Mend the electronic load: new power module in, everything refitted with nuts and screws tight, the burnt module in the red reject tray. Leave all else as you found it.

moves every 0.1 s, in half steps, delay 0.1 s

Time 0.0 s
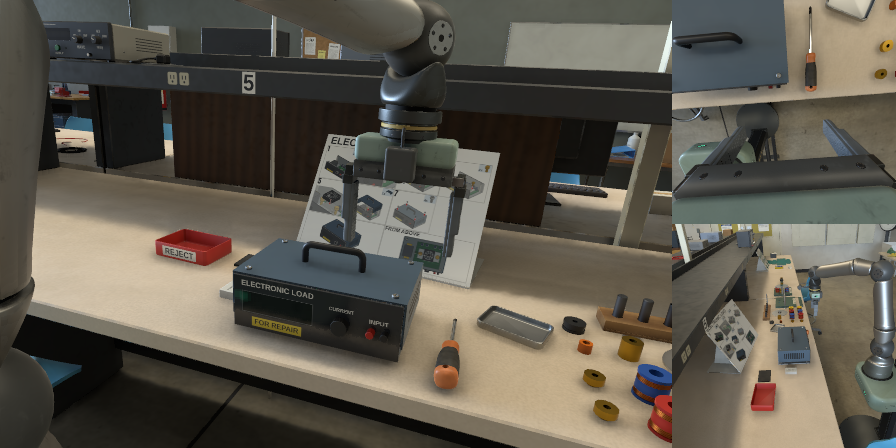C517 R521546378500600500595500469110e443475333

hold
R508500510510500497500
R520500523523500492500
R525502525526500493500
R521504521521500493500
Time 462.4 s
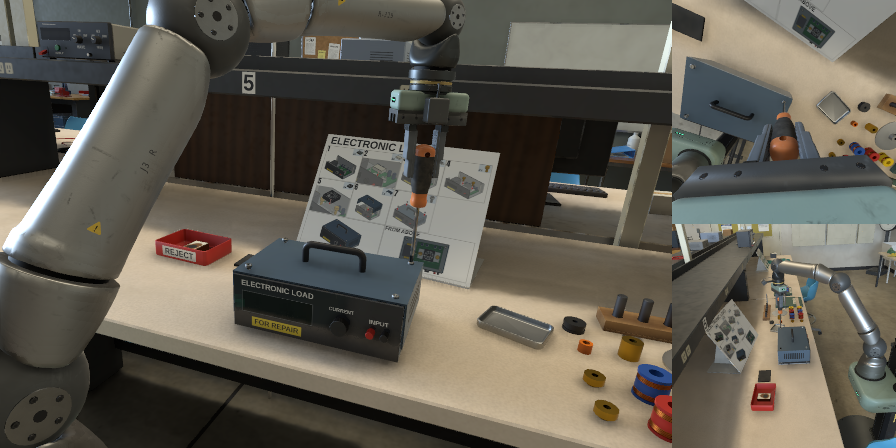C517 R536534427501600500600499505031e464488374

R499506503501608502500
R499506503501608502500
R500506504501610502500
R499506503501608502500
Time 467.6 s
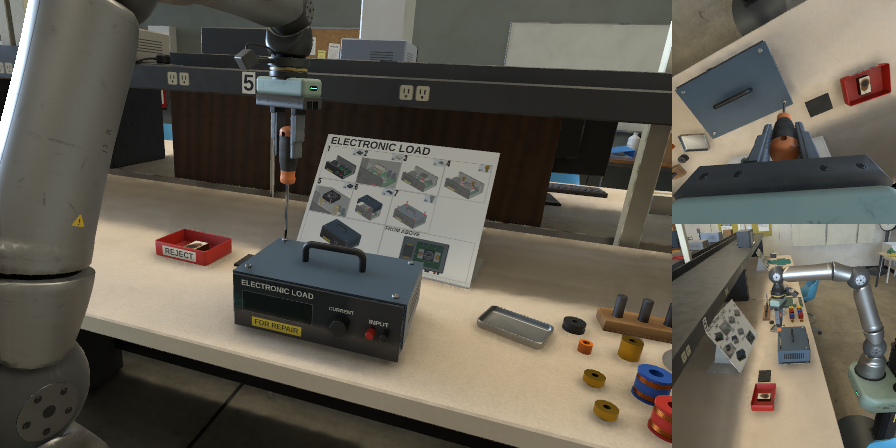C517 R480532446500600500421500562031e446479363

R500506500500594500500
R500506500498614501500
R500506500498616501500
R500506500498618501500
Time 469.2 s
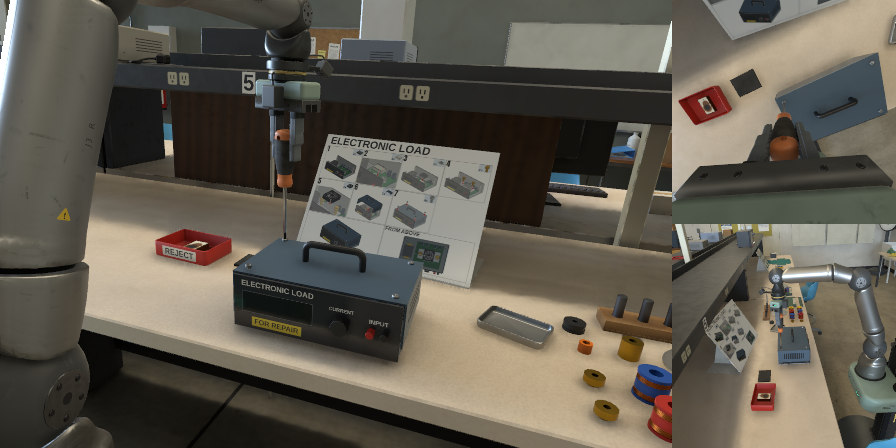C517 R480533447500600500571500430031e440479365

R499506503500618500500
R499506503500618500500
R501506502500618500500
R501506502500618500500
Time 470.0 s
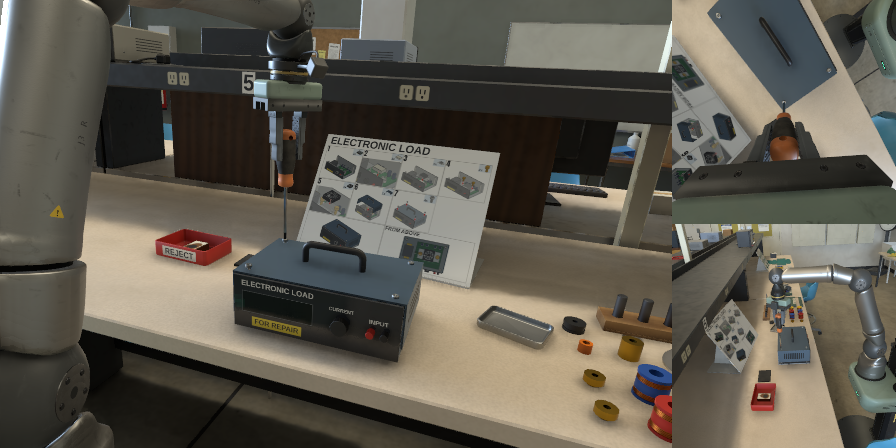C517 R480533447499600501417500444031e437479367

R501506502499524498500
hold
hold
R500498500
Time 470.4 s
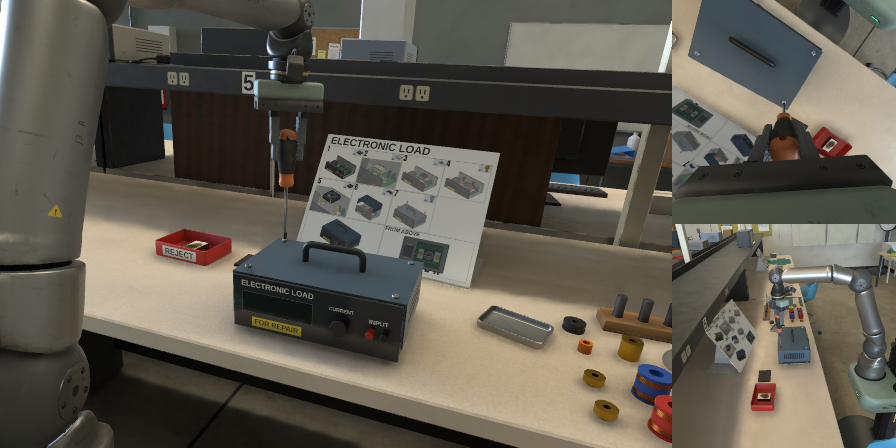C517 R480533447499600501404500472031e436479368

R500490500499492498500
R500490500499452498500
R498496501500408500500
R501498502500388500500
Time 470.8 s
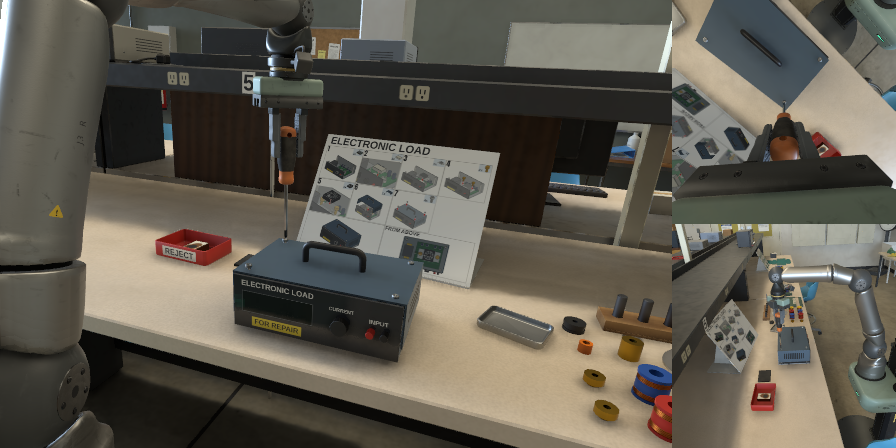C517 R480532447500600500414500448031e437479367

R500498500500384500500
R498500501500384500500
R500500500500384500500
R500500500500382500500
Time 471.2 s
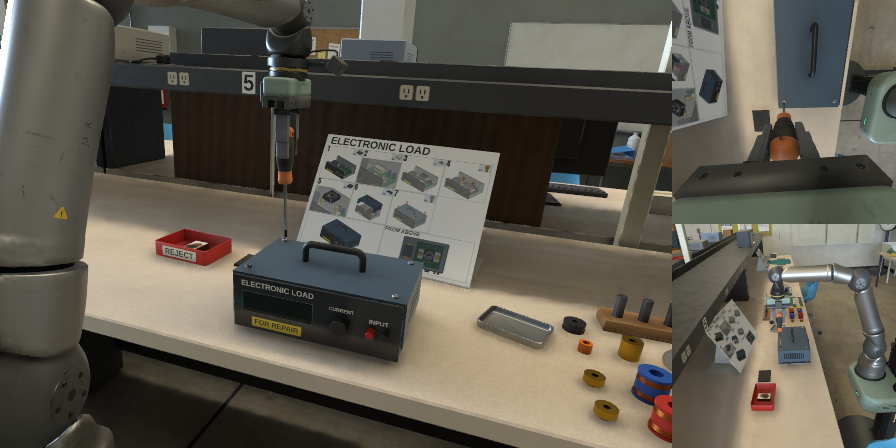C517 R480532447500600500485500401031e438479366

R499500498500382500500
R499500498500384500500
R500498500500384500500
R498498501500384500500
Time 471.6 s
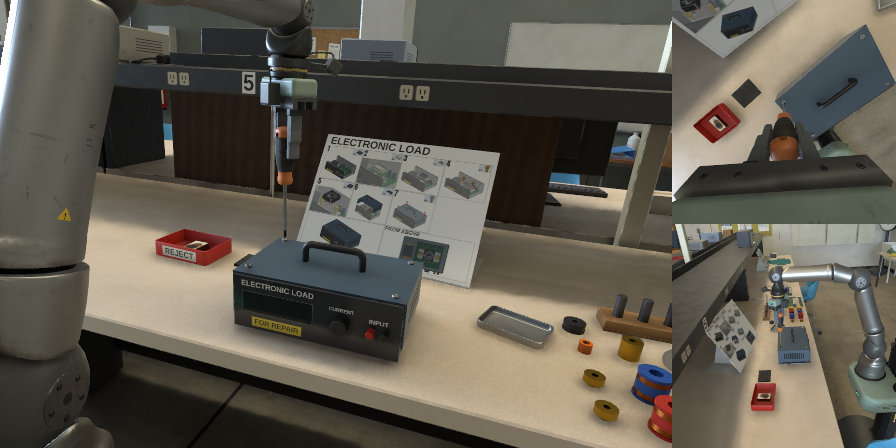C517 R480532447500600500568500426031e440479365

R498500501499384498500
R499500498499384498500
R501500497500382500500
R502500499500382500500
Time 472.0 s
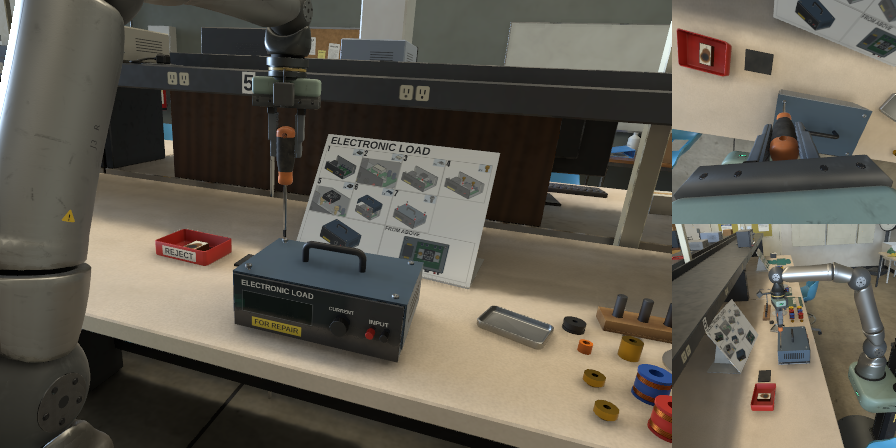C517 R480531446500600500600500506031e442479365

R500500500500384500500
R500500500500384500500
R502500499500384500500
R502500499502384499500
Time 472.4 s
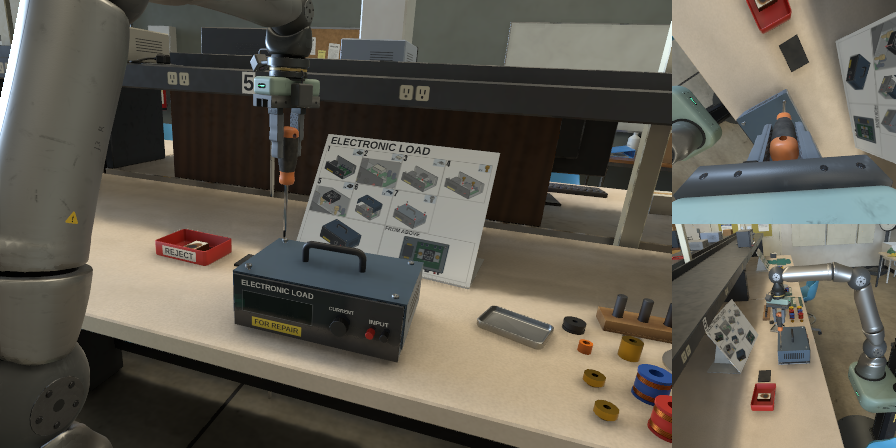C517 R480532446500600500558500581031e443478364

R500500500502382499500
R500498500500382500500
R501500502499392498500
R500508500500434500500
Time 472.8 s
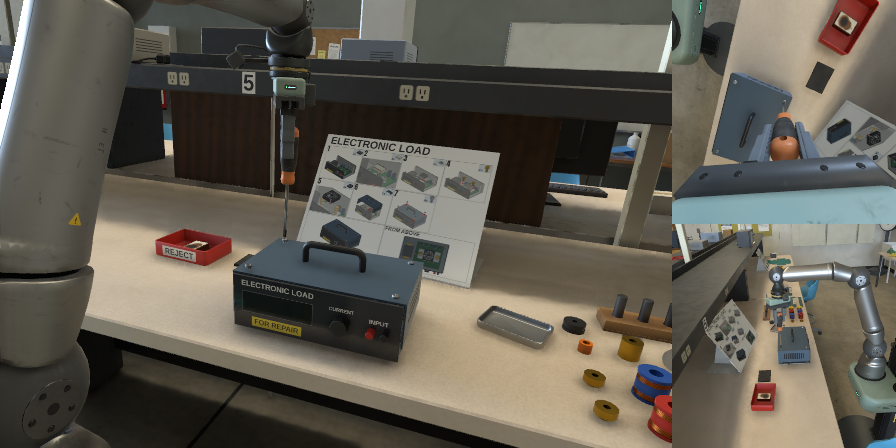C517 R480531446500600500474500597031e445478363

R500514500500484500500
R500512500500546500500
R500508500500594500500
R500506500498614501500
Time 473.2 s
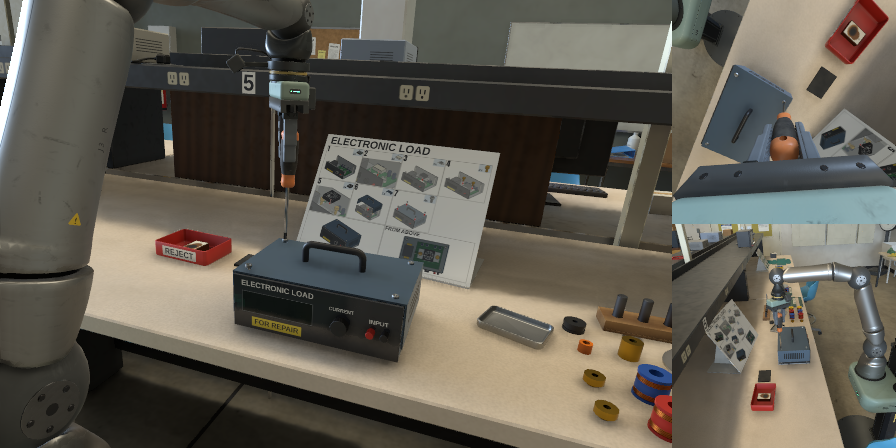C517 R480533446500600501480499598031e445478363

R500506500498618501500
R498506501500618500500
R498506501500618500500
R500506500499620503500
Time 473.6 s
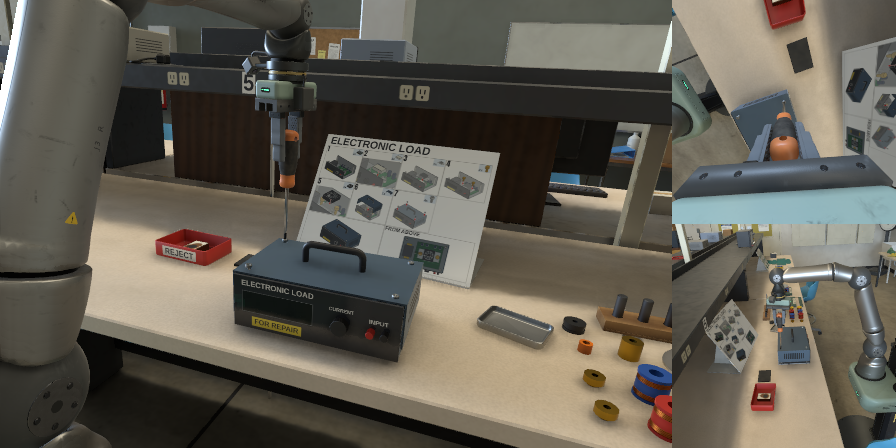C517 R480533446501600501562499578031e443478363

R500506500501620502500
R498506501501618502500
R499506503499618503500
R499506503499618503500
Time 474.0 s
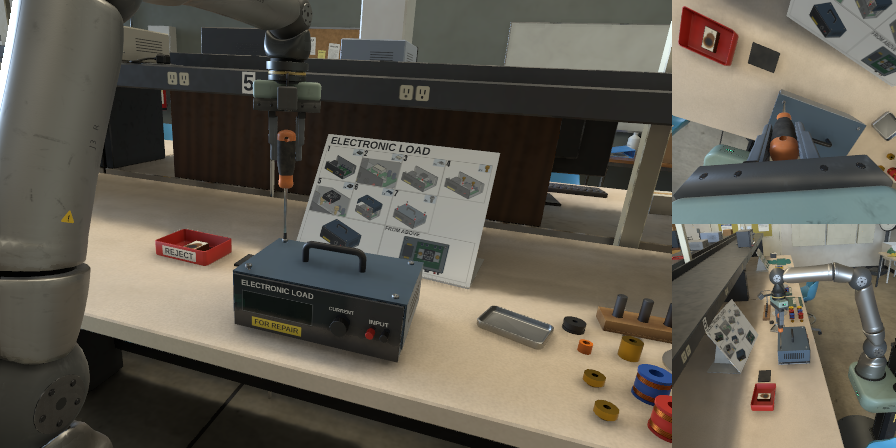C517 R480533446501600501600499501031e442478364

R499506503500620500500
R499506503500620500500
R501506502501618502500e488502507
R501506502503618501500
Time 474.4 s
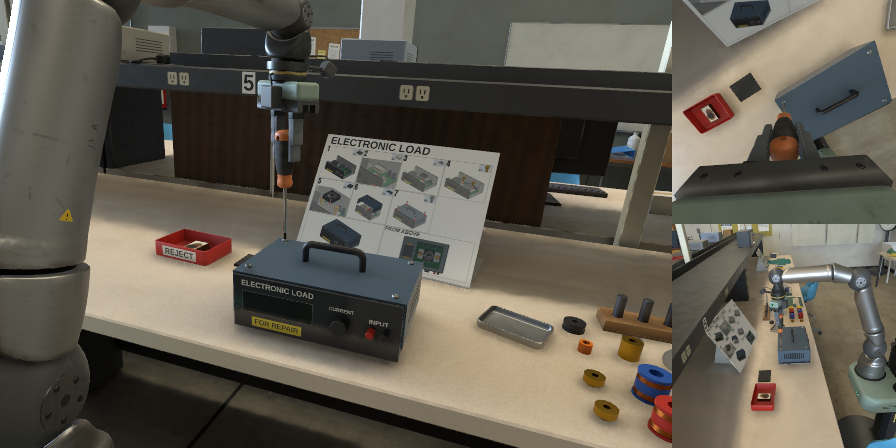C517 R480533447500600500563500423031e441479365

R501506502502618499500
R501506502501618502500
R501506502501620502500
R501506502500620500500
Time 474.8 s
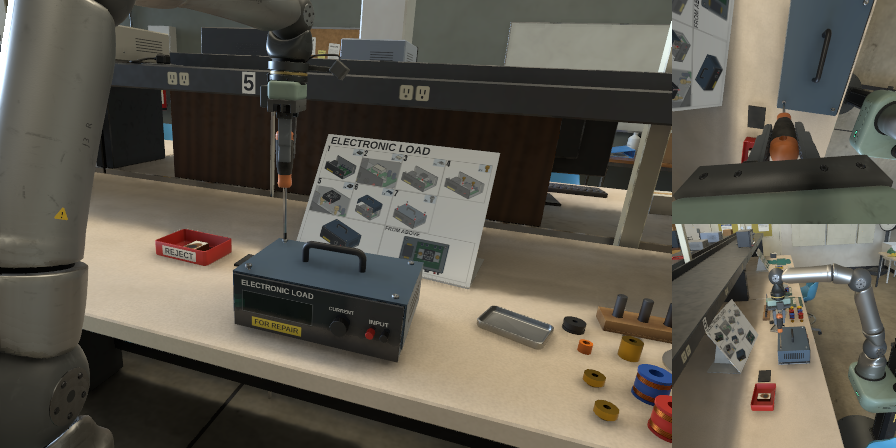C517 R480533447500600500480500402031e439479366

R501506502500618500500
R500506500500618500500
R500506500502610499500
R500506500500570500500
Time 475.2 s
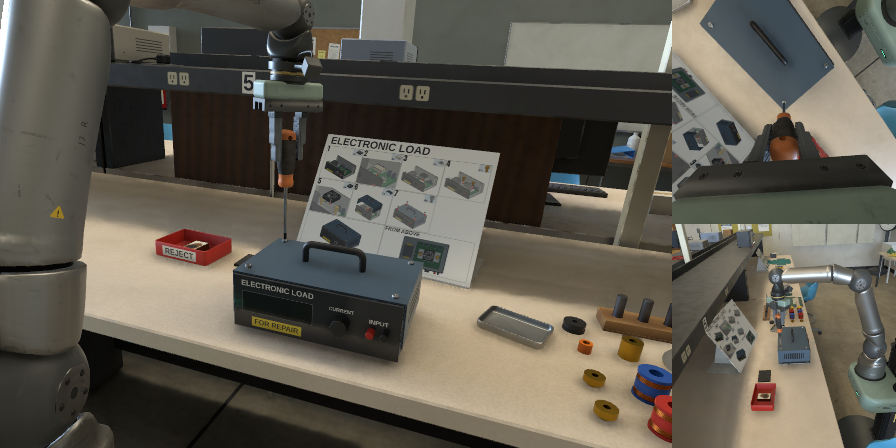C517 R480533447500600501412500453031e437479367

R501506502500526500500
hold
hold
R501498502
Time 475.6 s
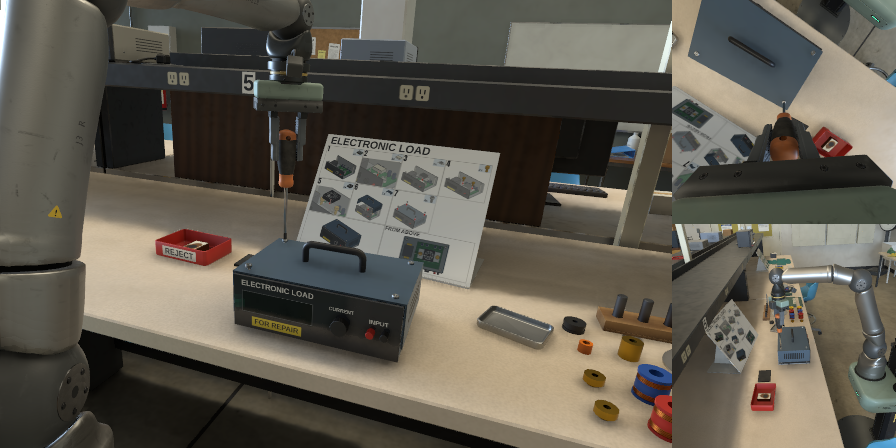C517 R480533447500600501404500472031e436479367

R501492502500492500500
R500490500499452498500
R500494500501408497500
R500498500500388500500
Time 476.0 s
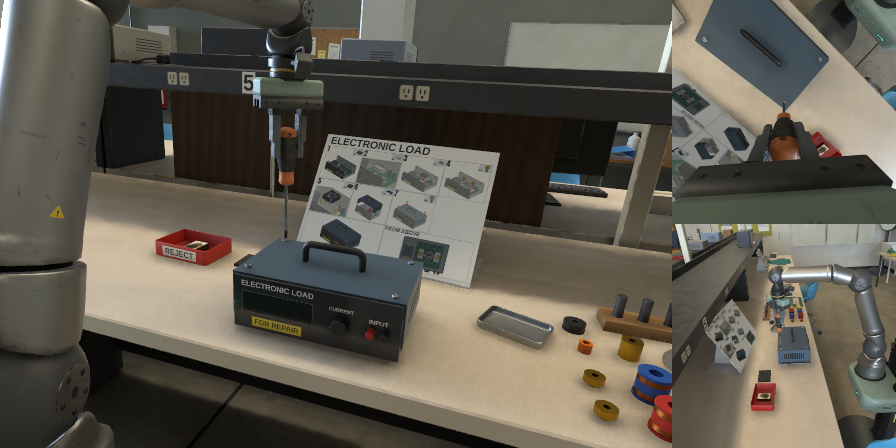C517 R480532447500600500414500449031e437479367

R500500500500384500500
R498500501500384500500
R498498501500384500500
R500498500500382500500
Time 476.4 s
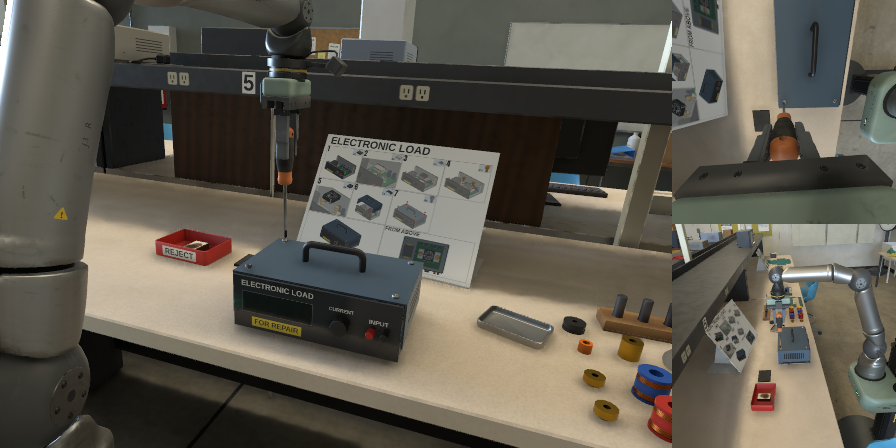C517 R480532447500600501485501401031e439479366

R499500498500382500500
R499500498499384498500
R500500500499384498500
R500500500500384500500
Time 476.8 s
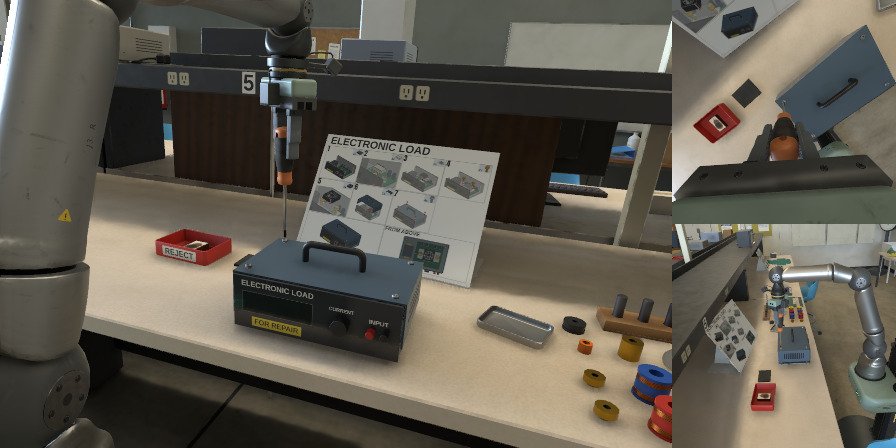C517 R480532447500600500568500426031e440479365

R500500500500384500500
R500500500499382498500
R500500500499382498500
R499500498500384500500
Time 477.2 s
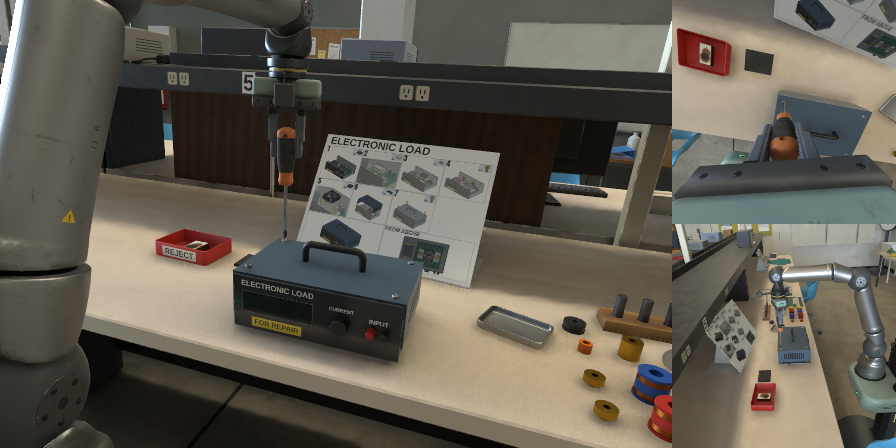C517 R480532447500600500600500506031e442479364

R501500497500384500500
R502500499500384500500
R500500500500384500500
R500500500500384500500
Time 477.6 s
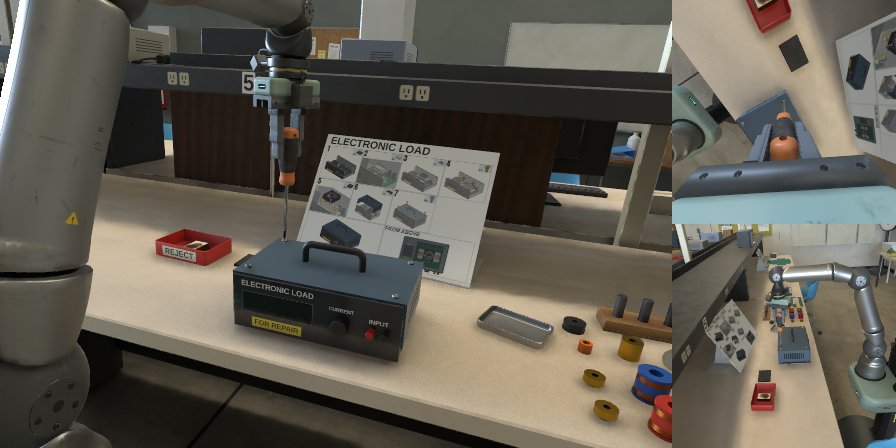C517 R480532446500600500558500581031e443479364

R500498500502382499500
R500498500502382499500
R502500499499392498500
R503508501499434498500
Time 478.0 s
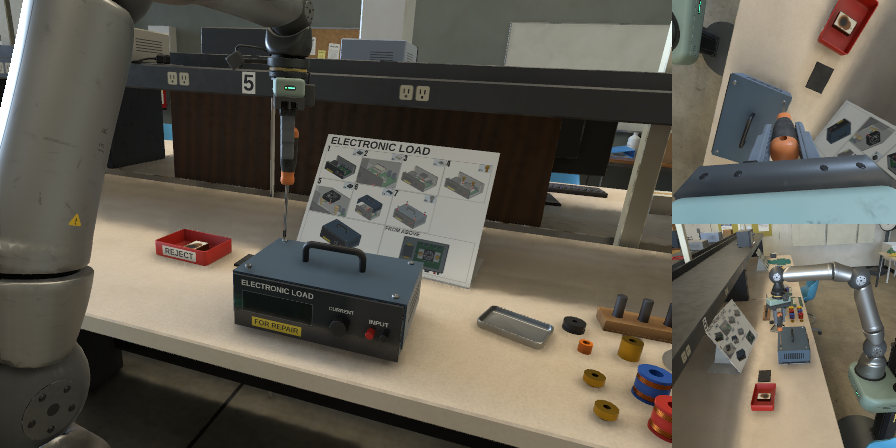C517 R480532446500600501474499597031e445478363

R501516502500484500500
R497512499501544502500
R499508498500594500500
R500506500498614501500
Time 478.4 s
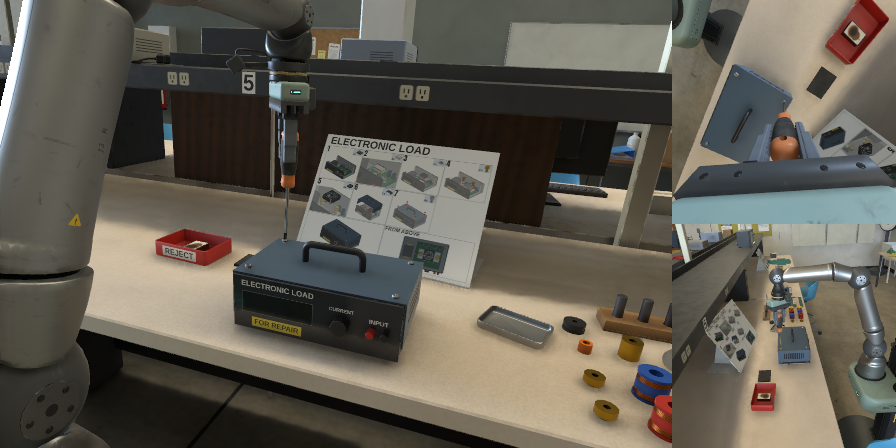C517 R480533446500600501479499598031e445478363

R500506500499618503500
R498506501499620503500
R498506501498620501500
R498506501498618501500
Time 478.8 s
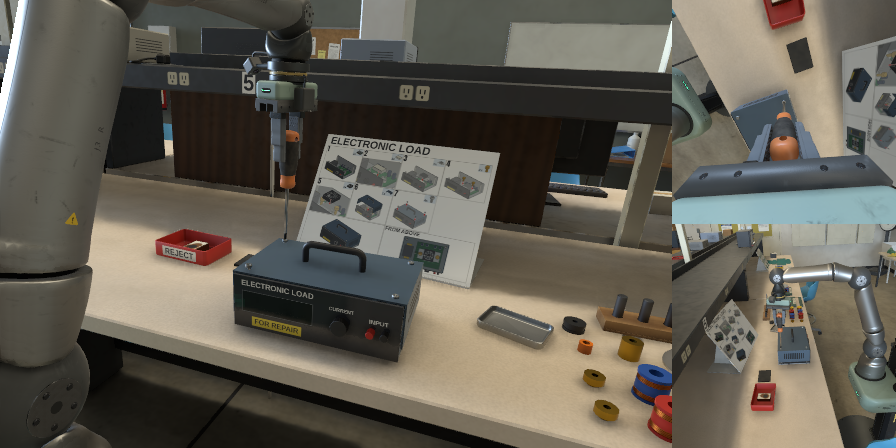C517 R480533446500600501563499578031e444478363

R498506501501618502500
R498506501501618502500
R499506503501618502500
R499506503501620502500e487500510
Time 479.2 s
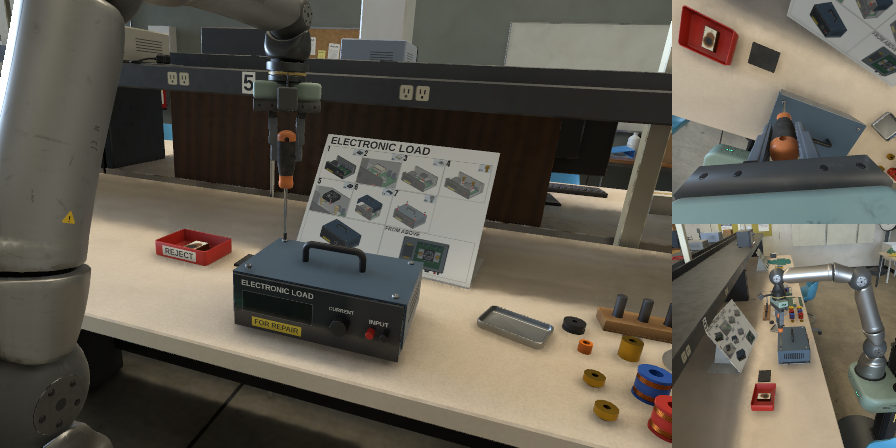C517 R480533446501600501600499501031e442478364

R499506503501620502500
R499506503501618502500
R501506502501618502500
R501506502501620502500
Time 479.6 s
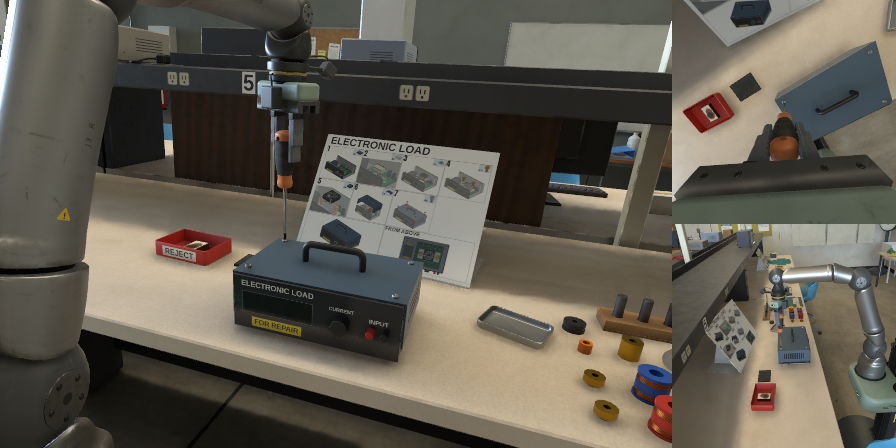C517 R480533446500600500564500423031e440479365

R499506503500620500500
R501506502500618500500
R501506502500618500500
R501506502502620499500
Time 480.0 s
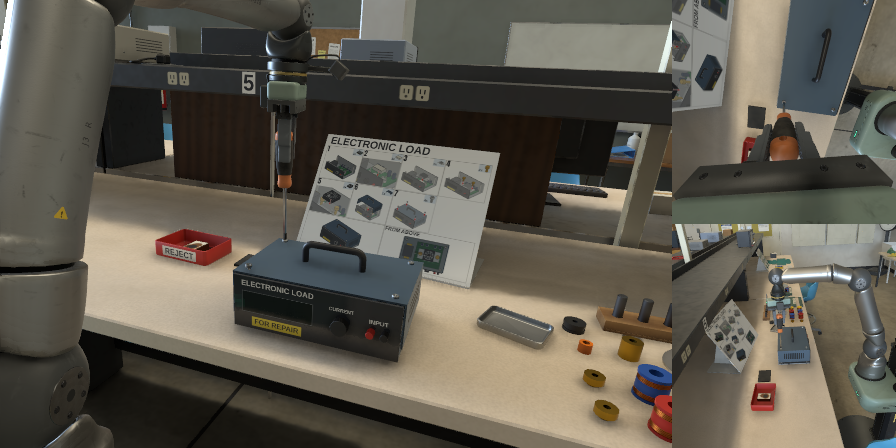C517 R480533447500600500480500402031e439479366

R501506502502620499500
R503506501500618500500
R503506501500610500500
R500506500500570500500
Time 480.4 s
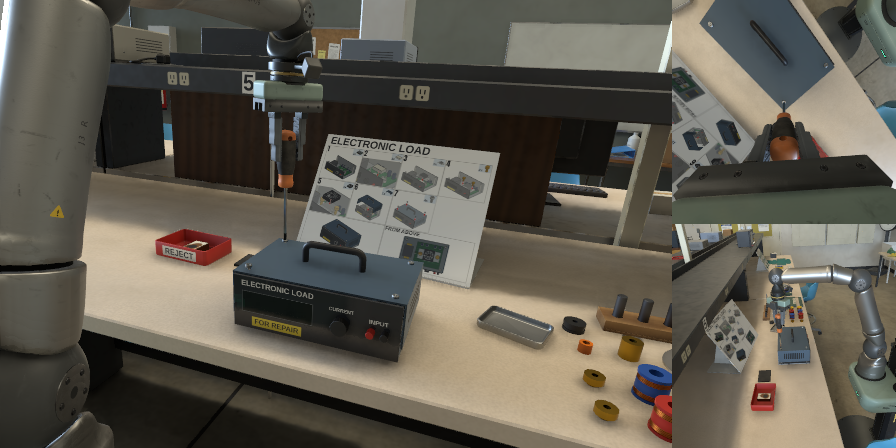C517 R480533447499600500412499453031e437479367

R500506500501526497500
hold
hold
R503498501
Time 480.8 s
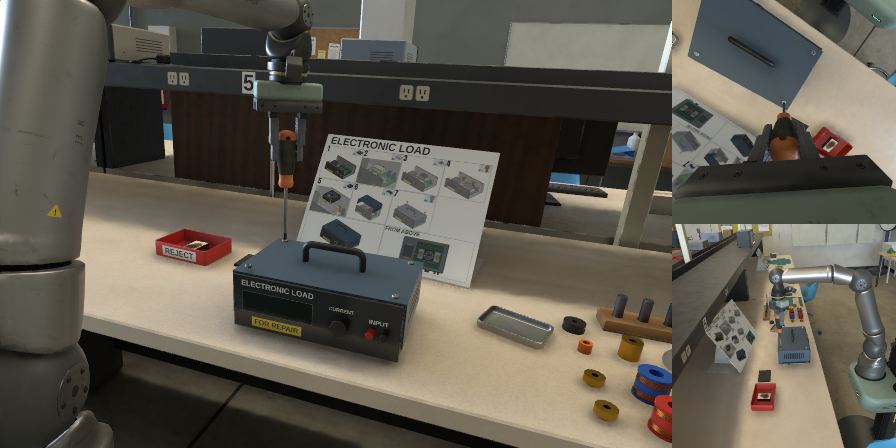C517 R480533447500600501404500472031e436479367

R501492502500492500500
R500490500500452500500
R500494500499408498500
R500498500499388498500
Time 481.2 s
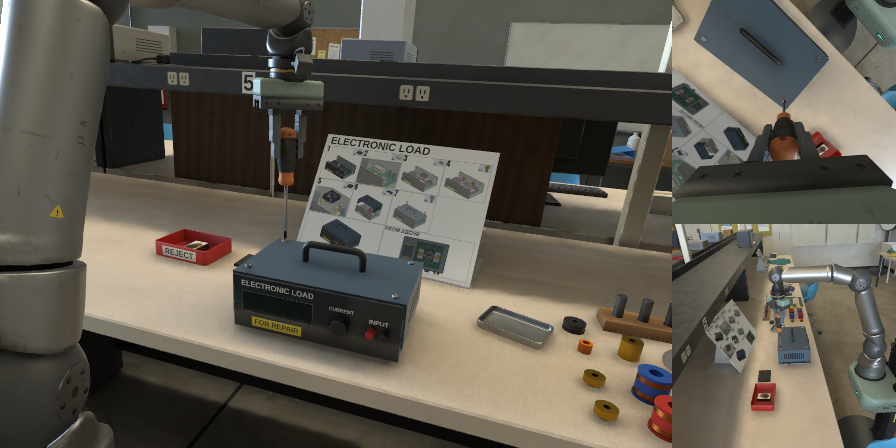C517 R480532447500600500414500449031e437479367

R500500500500384500500
R500500500500382500500
R500500500500384500500
R498498501500384500500
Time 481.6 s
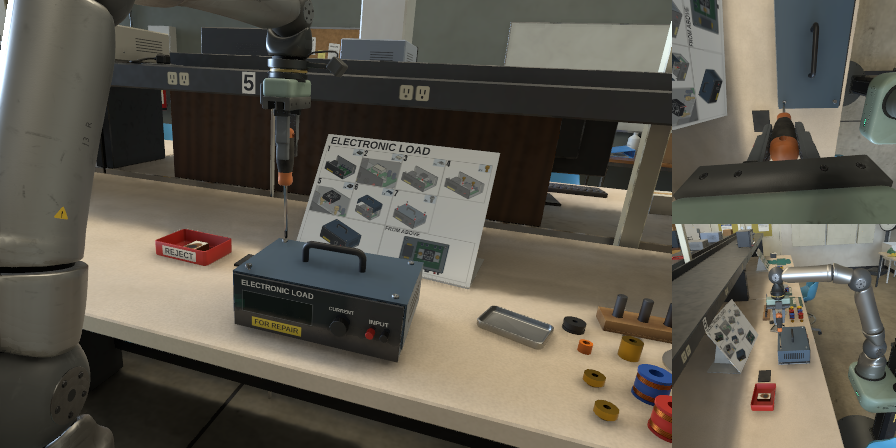C517 R480532447500600500486500401031e439479366

R500498500500384500500
R499500498500384500500
R499500498500384500500
R500500500500382500500
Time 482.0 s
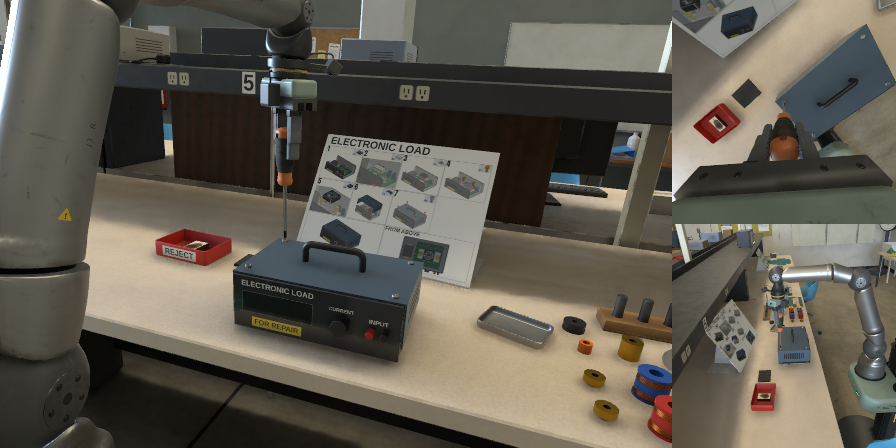C517 R480532447500600500567500426031e440479365

R500500500499382498500
R500500500499384498500
R499500498500384500500
R500500500500382500500
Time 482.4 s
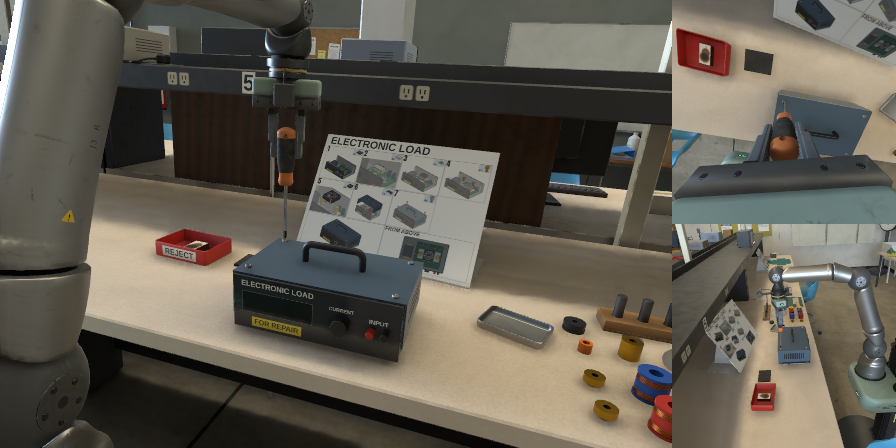C517 R480532447500600500600500506031e442478365

R500500500500384500500
R500500500500384500500
R502500499500384500500
R502498499502382499500
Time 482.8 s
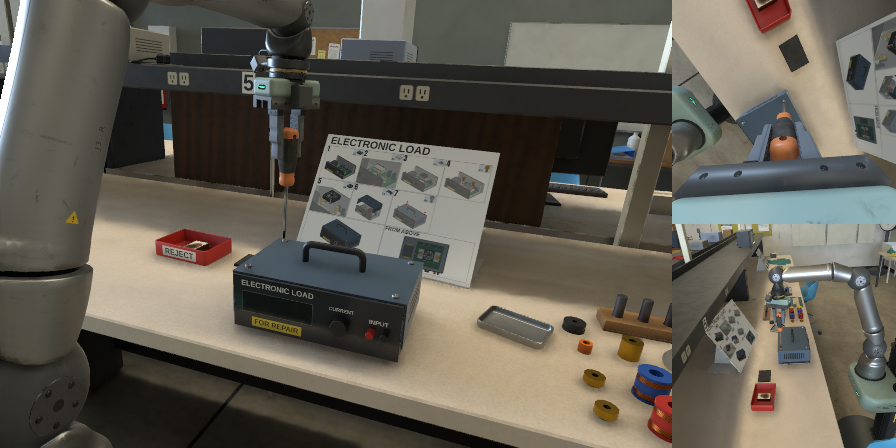C517 R480532446500600500558500581031e443478364

R500500500502382499500
R500500500499384498500
R500500500499392498500
R502508499500434500500
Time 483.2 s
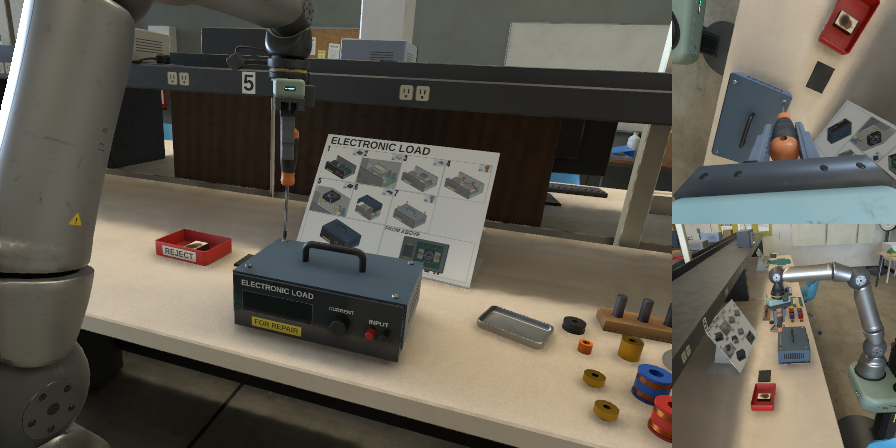C517 R480532446500600500474500597031e445478363

R500514500501486502500
R498510501500546500500
R500508500498592501500
R500506500499614503500
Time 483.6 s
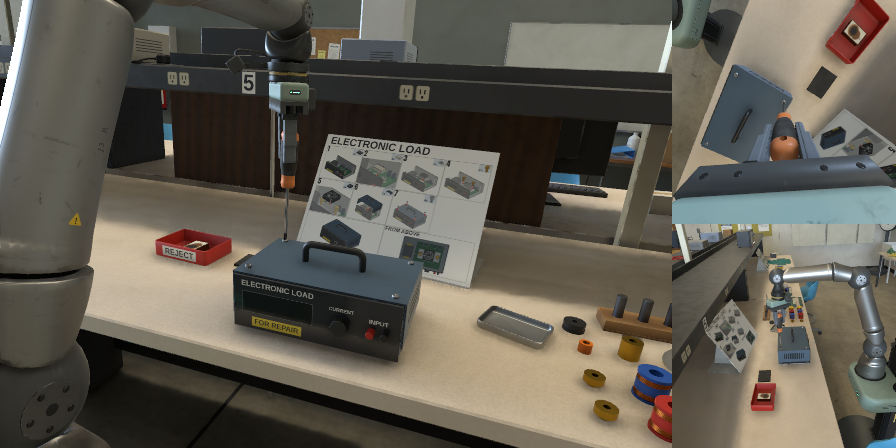C517 R480533446501600501480499598031e445478363

R500506500501618502500
R498506501500618500500
R498506501498620501500
R498506501499618503500
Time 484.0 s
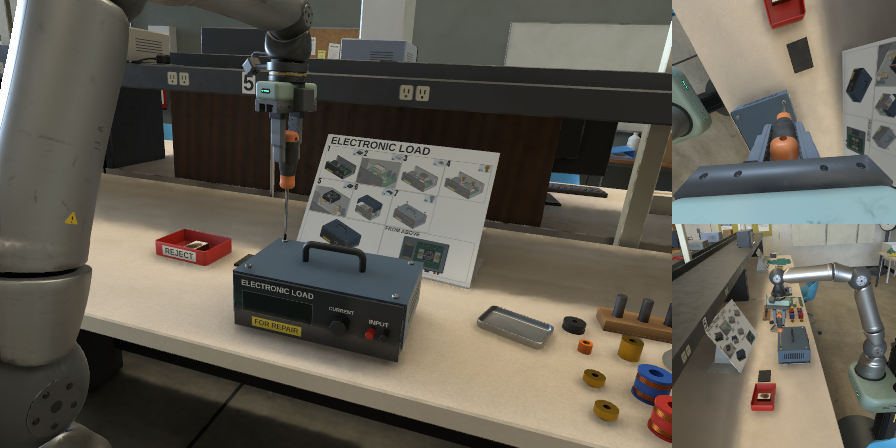C517 R480533446501600501562499578031e444478363

R498506501501618502500
R498506501501620502500
R499506503501618502500
R499506503501618502500
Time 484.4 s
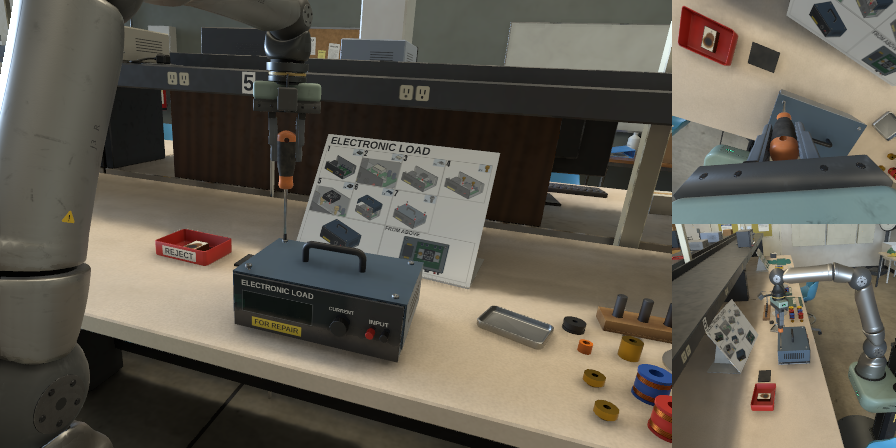C517 R480533446500600501600500500031e442478364

R499506503501618502500e487502510
R501506502501620502500
R499506503500620500500
R501506502501618502500
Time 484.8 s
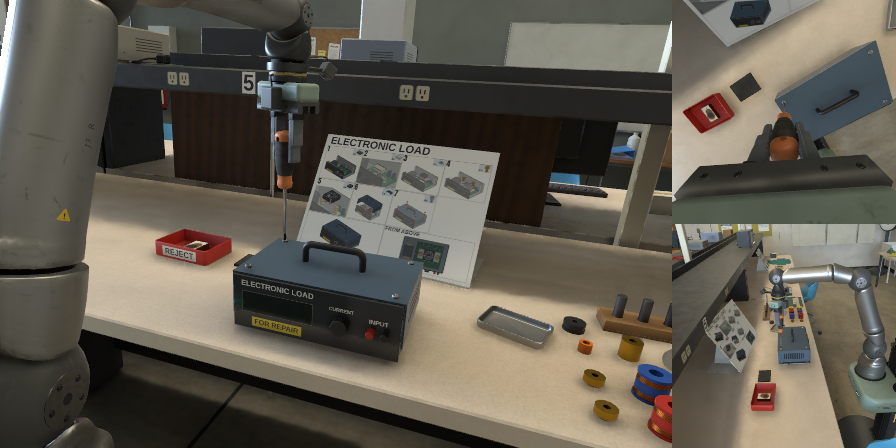C517 R480533446500600500563500423031e440479365

R501506502501618502500
R501506502500618500500
R501506502500618500500
R501506502500620500500
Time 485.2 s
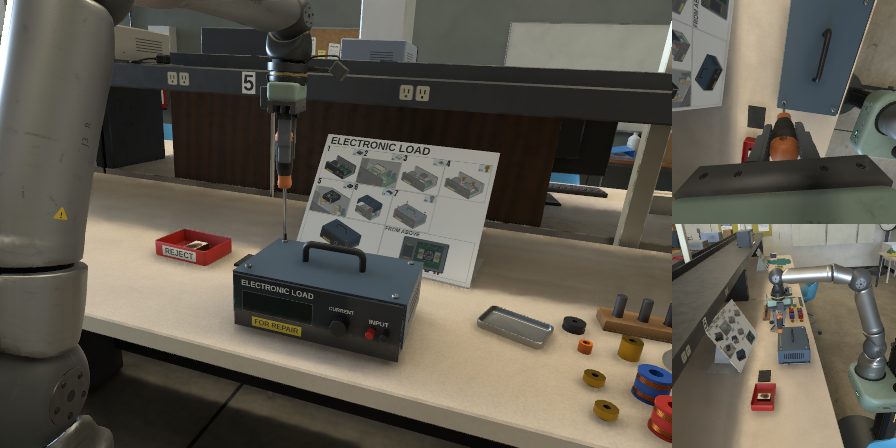C517 R480533447500600500480500402031e439479366

R501506502500620500500
R501506502500618500500
R502506499500610500500
R500506500500570500500
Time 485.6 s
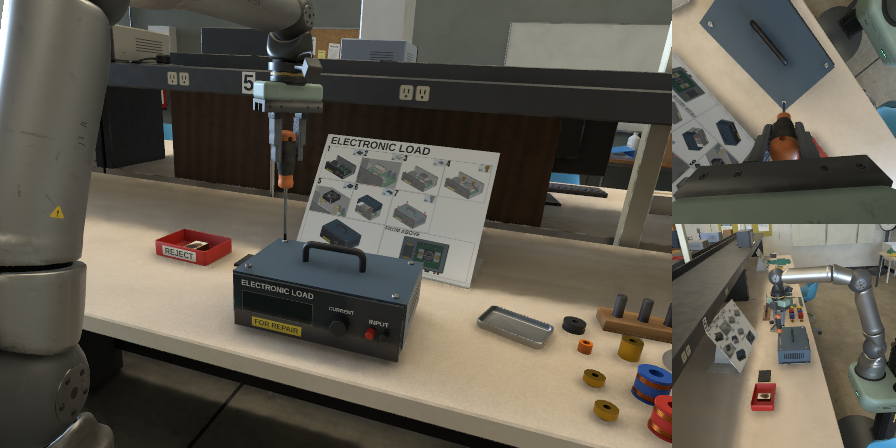C517 R480533447499600500412500453031e437479367

R500506500499526498500
hold
hold
R500498500
R500492500499492498500
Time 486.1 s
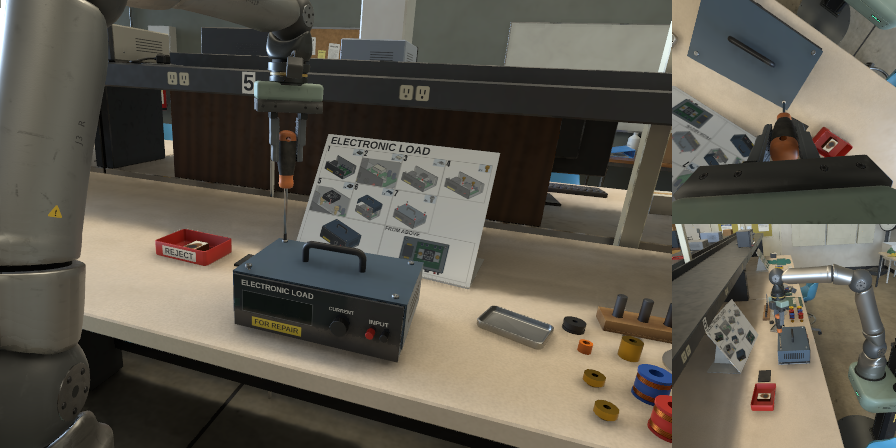C517 R480533447500600501404500472031e436479367

R500490500499452498500
R500494500500408500500
R501498502500388500500
R500500500500384500500
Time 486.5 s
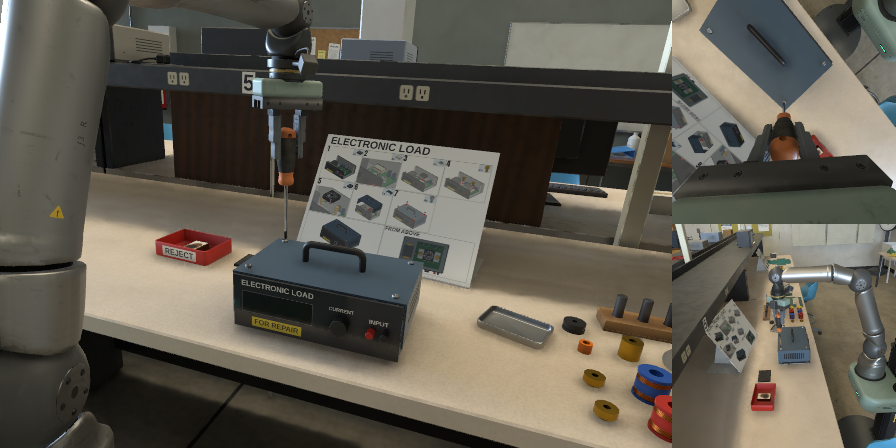C517 R480532447500600500420500440031e437479367

R500500500500382500500
R500500500500384500500
R500498500500384500500
R499498498500384500500
